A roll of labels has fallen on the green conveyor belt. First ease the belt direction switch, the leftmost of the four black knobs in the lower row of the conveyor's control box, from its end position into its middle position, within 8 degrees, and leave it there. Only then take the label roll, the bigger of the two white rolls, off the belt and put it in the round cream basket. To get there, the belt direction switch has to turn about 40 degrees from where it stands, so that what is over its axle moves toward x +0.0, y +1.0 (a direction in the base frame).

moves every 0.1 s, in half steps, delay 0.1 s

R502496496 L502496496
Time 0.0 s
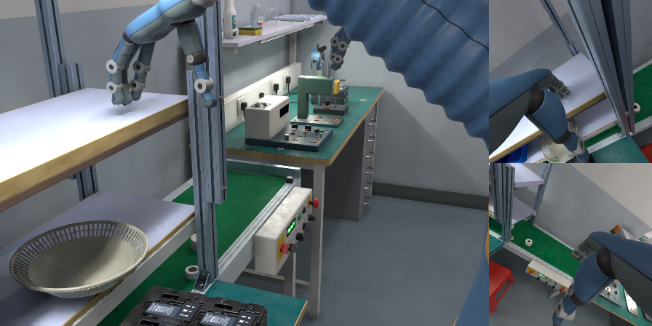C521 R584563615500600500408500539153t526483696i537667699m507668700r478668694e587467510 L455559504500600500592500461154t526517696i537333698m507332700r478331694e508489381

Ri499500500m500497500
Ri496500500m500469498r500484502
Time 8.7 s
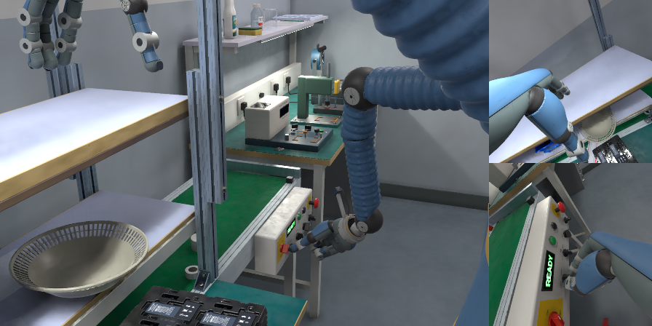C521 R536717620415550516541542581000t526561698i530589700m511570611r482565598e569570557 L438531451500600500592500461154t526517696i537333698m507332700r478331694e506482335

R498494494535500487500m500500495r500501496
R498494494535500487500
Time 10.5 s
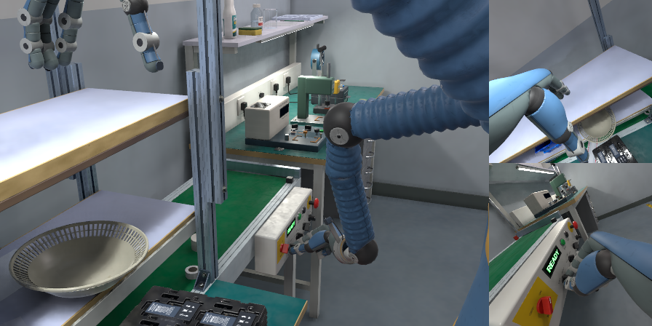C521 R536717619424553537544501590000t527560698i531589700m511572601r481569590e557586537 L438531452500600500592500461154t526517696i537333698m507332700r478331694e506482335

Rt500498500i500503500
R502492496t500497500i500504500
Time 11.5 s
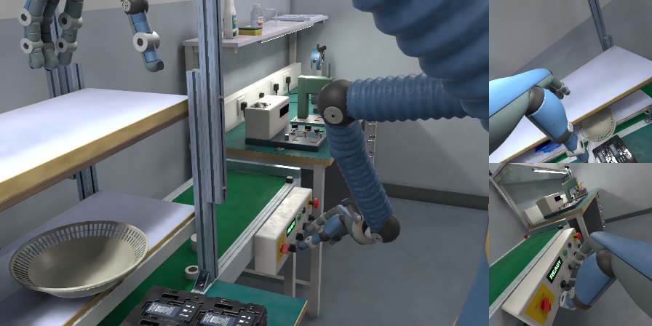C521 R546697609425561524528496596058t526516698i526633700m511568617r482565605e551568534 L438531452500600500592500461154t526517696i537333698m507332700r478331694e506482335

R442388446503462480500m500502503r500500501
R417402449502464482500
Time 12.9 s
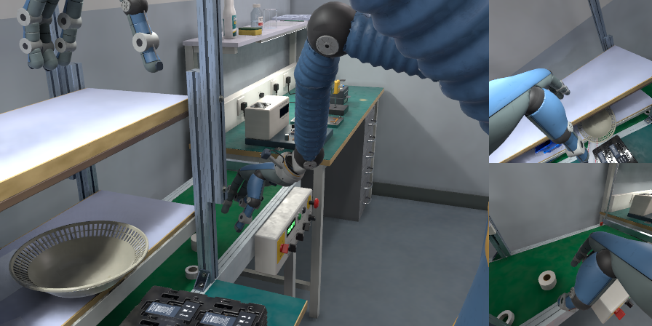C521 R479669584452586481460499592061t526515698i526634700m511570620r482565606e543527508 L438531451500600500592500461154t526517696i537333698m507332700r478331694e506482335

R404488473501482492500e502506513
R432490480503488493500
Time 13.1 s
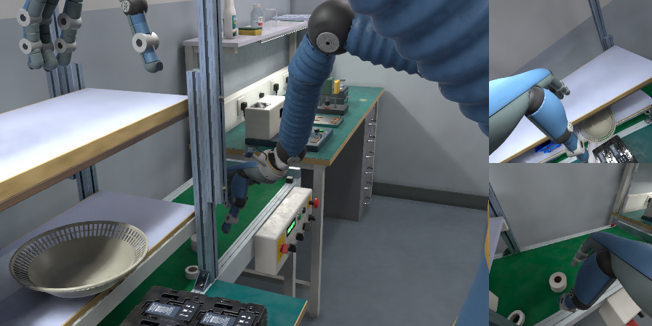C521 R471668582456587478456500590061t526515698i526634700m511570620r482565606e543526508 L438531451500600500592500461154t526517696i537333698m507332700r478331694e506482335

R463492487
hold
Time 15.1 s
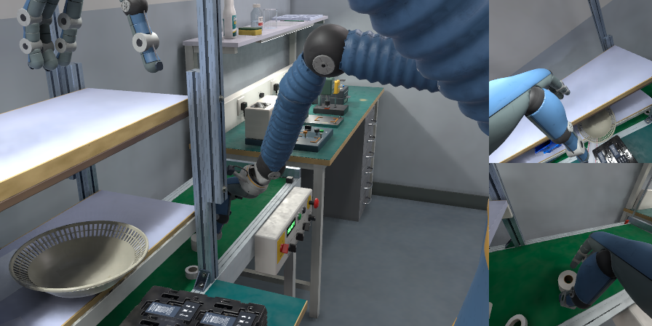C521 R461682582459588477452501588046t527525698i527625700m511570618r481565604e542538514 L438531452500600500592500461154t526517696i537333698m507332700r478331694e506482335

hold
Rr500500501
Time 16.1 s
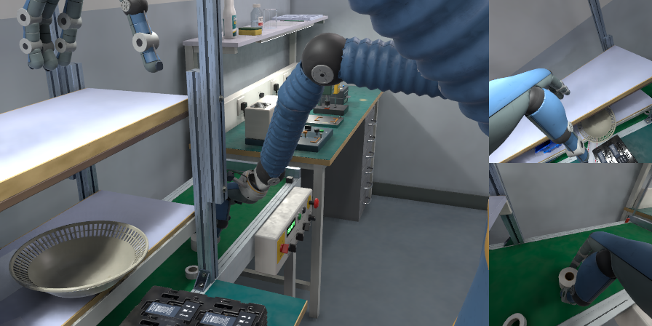C521 R461685582459588478452500588035t527532698i527617700m511570620r482565606e541543512 L438531451500600500592500461154t526517696i537333698m507332700r478331694e506482335

Rt500506498i500493498m500499495r500500495
Rt500510498i501490498
Rt501509499m500499495r500500495
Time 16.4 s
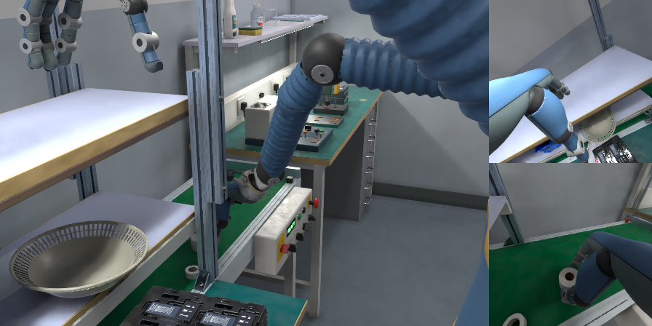C521 R461685582459588478452500588033t526533697i527615699m511570616r482565603e541543512 L438531451500600500592500461154t526517696i537333698m507332700r478331694e506482335

Rt501511499i501488499m500500495r500500495
Rm500500495
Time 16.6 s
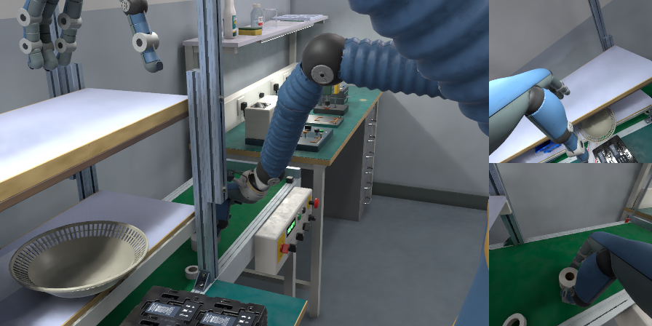C521 R461685582459588478452500588033t526533697i527615699m511569615r482565601e541543512 L438531451500600500592500461154t526517696i537333698m507332700r478331694e506482335

R500494497t501512499m500500495r500501496
R502482496i502488498m500500495r500501496
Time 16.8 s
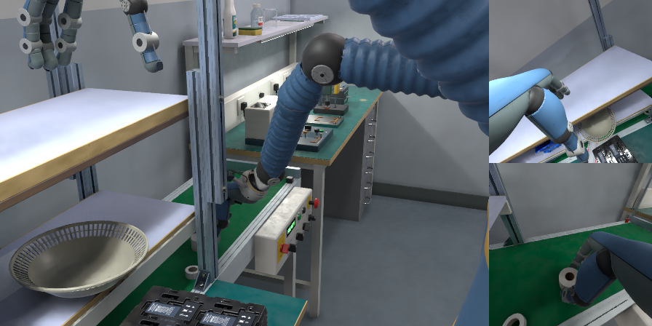C521 R461685582459588478452500588032t526533698i527614700m511569610r482565597e541543512 L438531451500600500592500461154t526517696i537333698m507332700r478331694e506482335

R503468498
R509444496m500500495r500501496
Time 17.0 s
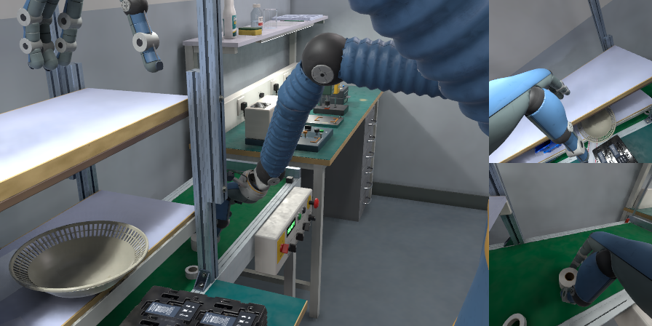C521 R461685582459588478452500588032t526534698i527614700m511569608r482566595e541542512 L438531451500600500592500461154t526517696i537333698m507332700r478331694e506482335

R518430494
R521430492m500501497r500502497e511446502
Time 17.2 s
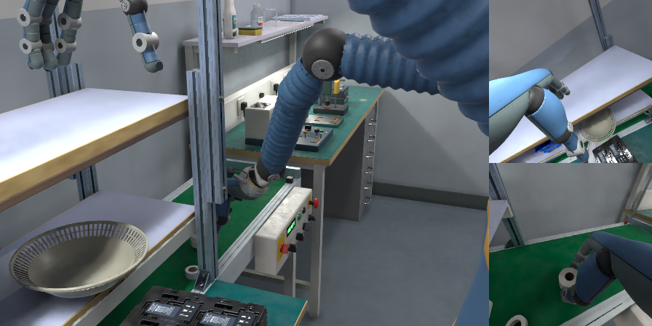C521 R461681582458588478452500588032t526533698i527614700m511569605r482566593e541539511 L438531451500600500592500461154t526517696i537333698m507332700r478331694e506482335

R521446492m500502498r500502498e510460503
R514470492
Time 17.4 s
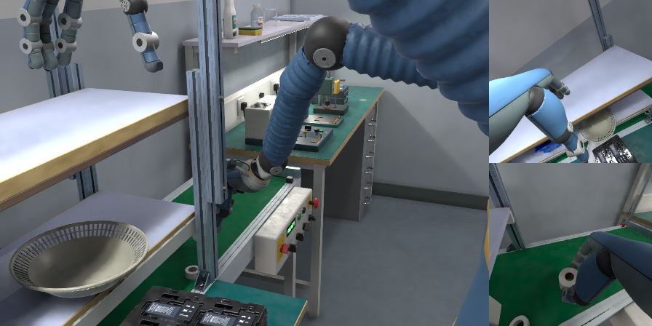C521 R463675581458588479453499588032t526533698i527614700m511570603r482567591e542533510 L438531451500600500592500461154t526517696i537333698m507332700r478331694e506482335

hold
hold
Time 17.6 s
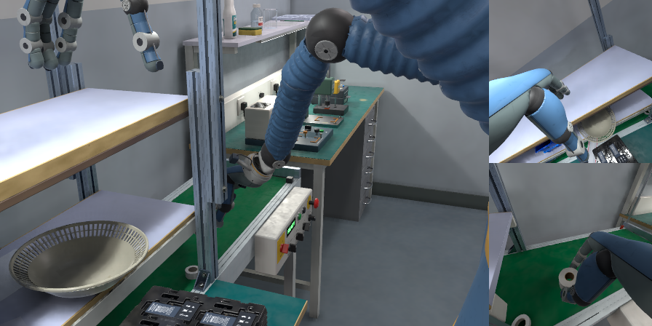C521 R464671581458588478452499588033t526533698i527614700m511571602r482568590e543530509 L438531451500600500592500461154t526517696i537333698m507332700r478331694e506482335

hold
hold
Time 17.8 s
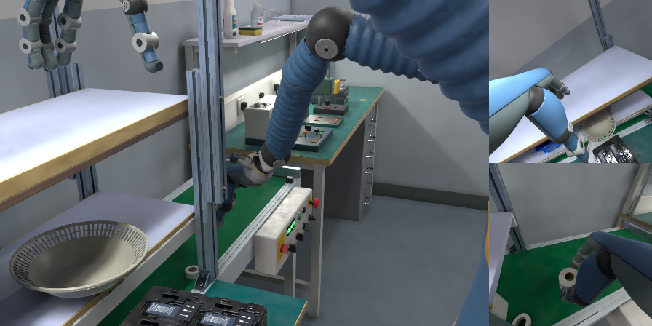C521 R464672581459588478452500588033t526533698i527614700m511571602r482568590e543529509 L438531451500600500592500461154t526517696i537333698m507332700r478331694e506482335

R503494498
hold
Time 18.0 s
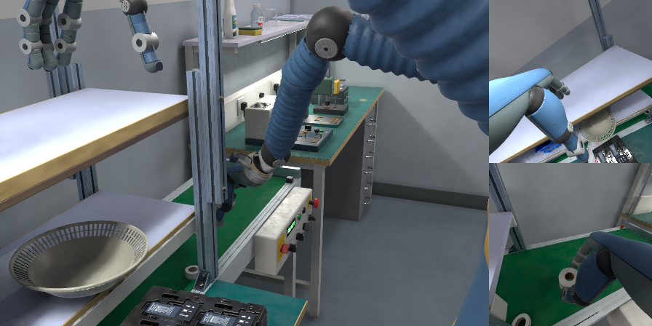C521 R464671581459588478452500588033t526533698i527614700m511571602r482568590e543529510 L438531451500600500592500461154t526517696i537333698m507332700r478331694e506482335

hold
R503496498
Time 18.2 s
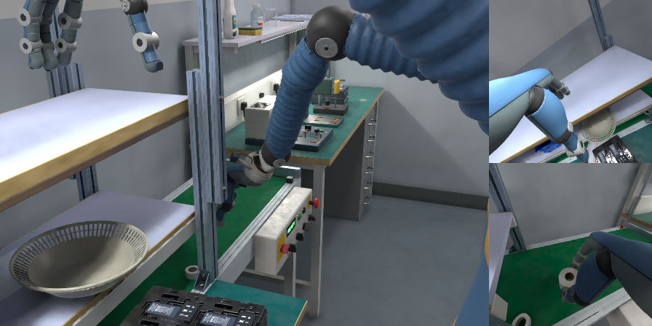C521 R464671581459588478452500588033t526533698i527614700m511571602r482568590e543529510 L438531451500600500592500461154t526517696i537333698m507332700r478331694e506482335

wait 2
R513486488498500501500
R528476477495500503500
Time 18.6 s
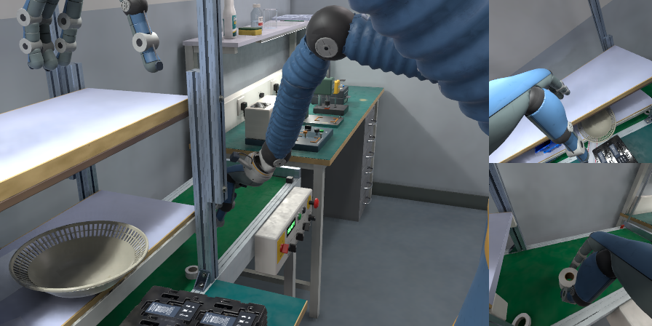C521 R465671580459588477452500588033t526533698i527614700m511571602r482568590e543529510 L438531451500600500592500461154t526517696i537333698m507332700r478331694e506482335

R552460460493500505500
R571450442492500506500e509448479
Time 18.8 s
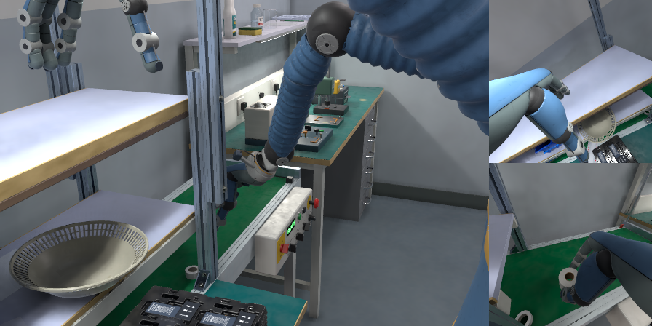C521 R467669579458588477452500588033t526533698i527614700m511571602r482568590e543527509 L438531451500600500592500461154t526517696i537333698m507332700r478331694e506482335

R584442425492502506500e509440461
R591442410492504503500e516428461
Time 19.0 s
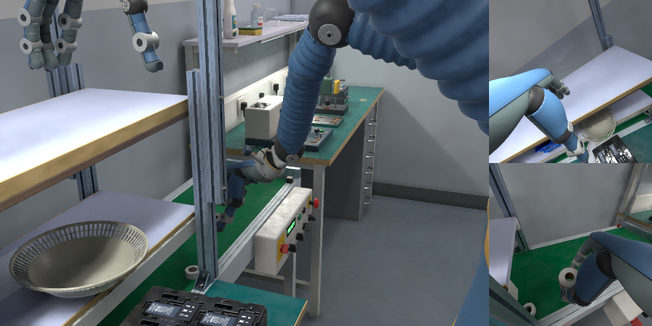C521 R475663573455586476453501588033t526533698i527614700m511571602r482568590e544520503 L438531451500600500592500461154t526517696i537333698m507332700r478331694e506482335

R591444403493506500500e531412478
R587444398494508499500e545400495
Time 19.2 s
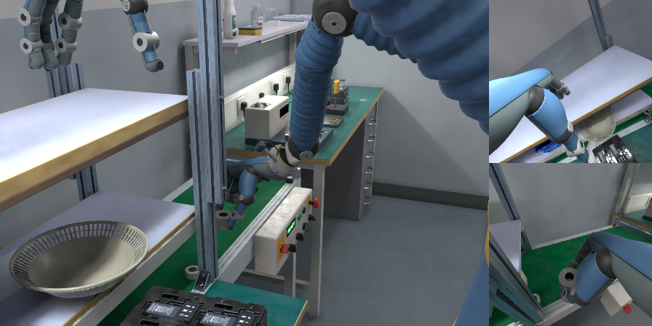C521 R481659567454585476455501589033t526533698i527614700m511571602r482568590e544516500 L438531451500600500592500461154t526517696i537333698m507332700r478331694e506482335

R582444392496508498500e554398503
R575444385496508498500e557398501
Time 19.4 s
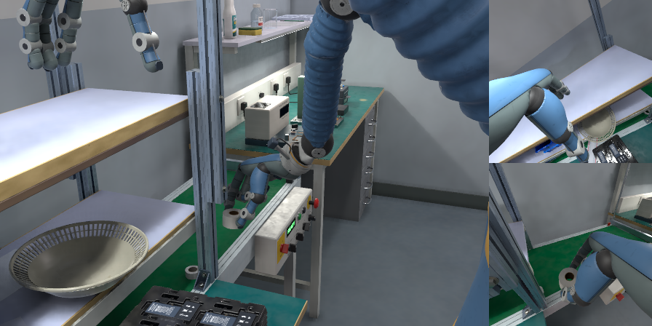C521 R490653557452585479459500591033t526533698i527614700m511571602r482568590e549504495 L438531451500600500592499461154t526517696i537333698m507332700r478331694e506482335

R566444379496508498500e558404495
R555444374496506498500e559410490
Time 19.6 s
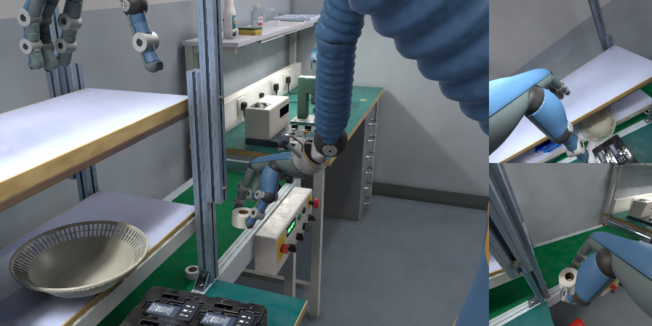C521 R496649548451585481463499593033t526533698i527614700m511571602r482568590e553495492 L438531451500600500592499461154t526517696i537333698m507332700r478331694e506482335

R543446371494506499500e560416487
R529444369494504499500e560422484
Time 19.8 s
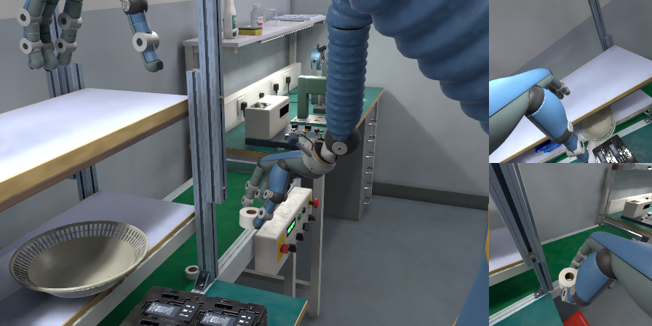C521 R500645540451585483465499594033t526533698i527614700m511571602r482568590e556492490 L438531451500600500592499461154t526517696i537333698m507332700r478331694e506482335

R512444366494502499500e560428487
R498440366494500502500e557434491
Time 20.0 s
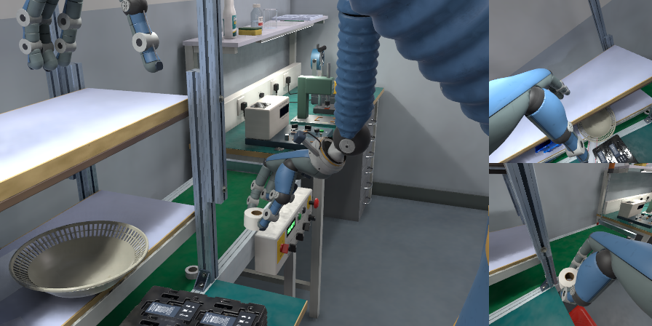C521 R502641529450585484468499595033t526533698i527614700m511571602r482568590e560485486 L438531451500600500592499461154t526517696i537333698m507332700r478331694e506482335

R480440369495500503500e553444499
R466438374493498505500e549452509
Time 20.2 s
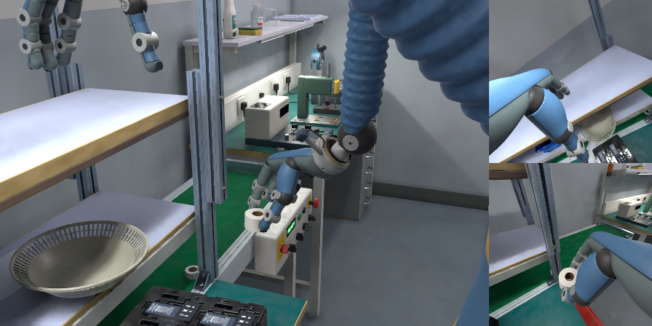C521 R501634516449585485470499595033t526533698i527614700m511571602r482568590e567477480 L438531451500600500592499461154t526517696i537333698m507332700r478331694e506482335

R451436380495498506500t502512498i501488498m500501499e541462527
R440434385494496509500e534472544
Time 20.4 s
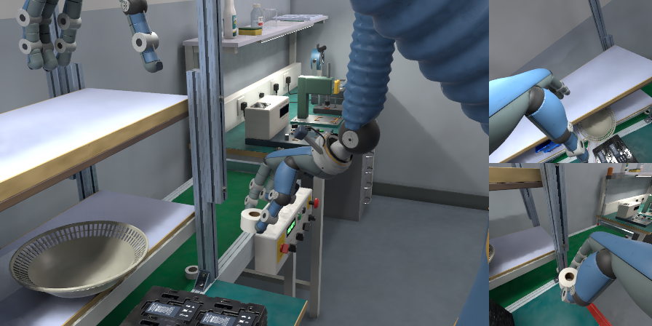C521 R498629505448584485471499596033t527533698i527614700m511572601r482568590e571473479 L438531451500600500592500461154t526517696i537333698m507332700r478331694e506482335

R430432395494496512500e525480539
R422430401494496512500e516488533
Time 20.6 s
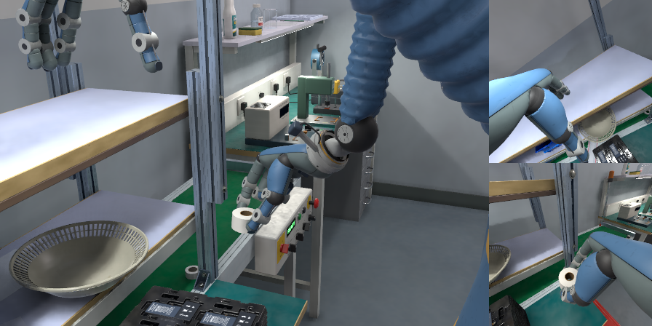C521 R492624496446583485471498596034t527533698i527614700m511572601r482568590e574470480 L438531451500600500592500461154t526517696i537333698m507332700r478331694e506482335

R413428410495496513500e507494524
R409428415495496513500e498504531
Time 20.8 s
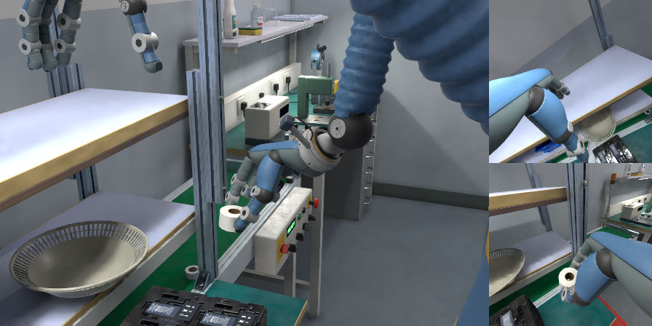C521 R487620490444581485471498596034t527533698i527614700m511572601r482568590e575470480 L438531451500600500592500461154t526517696i537333698m507332700r478331694e506482335

R405432423496496515500e486516532
R399436427496496518500
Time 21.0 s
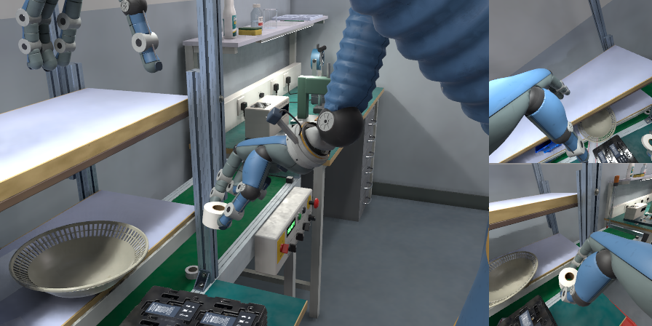C521 R479614483441579484471497596034t527533698i527614700m511572601r482568590e576469481 L438531451500600500592500461154t526517696i537333698m507332700r478331694e506482335

R392446432498496518500e462536515
R387456435498496518500e448548517
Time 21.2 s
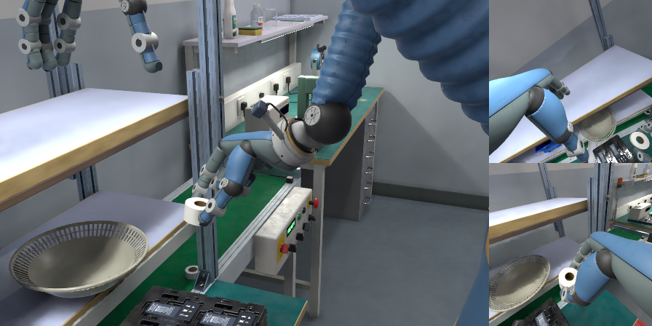C521 R470609477438577484470497595034t527533698i527614700m511572601r482568590e575470482 L438531451500600500592500461154t526517696i537333698m507332700r478331694e506482335

R381472437500496517500e432568529
R378490442500496517500e420584525
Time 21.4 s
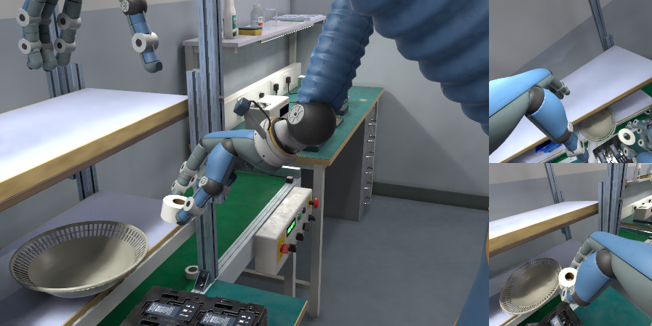C521 R457605470434574484470495595034t527533698i527614700m511572601r482568590e570475483 L438531451500600500592500461154t526517696i537333698m507332700r478331694e506482335

R378514447503496518500e409604528
R379534454503494515500e405622529
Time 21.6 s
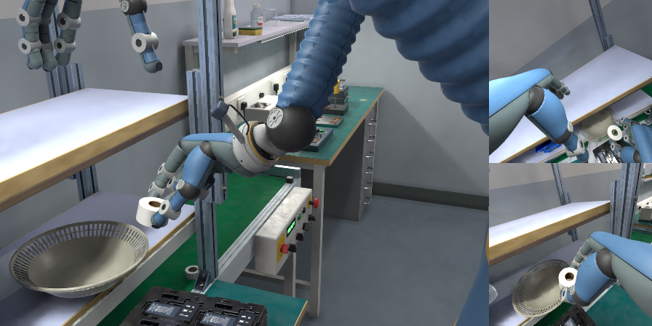C521 R446605465432571484469493595034t527533698i527614700m511572601r482568590e563482484 L438531451500600500592500461154t526517696i537333698m507332700r478331694e506482335

R386554464504492509500e404638542
R389570476505488504500e416634533
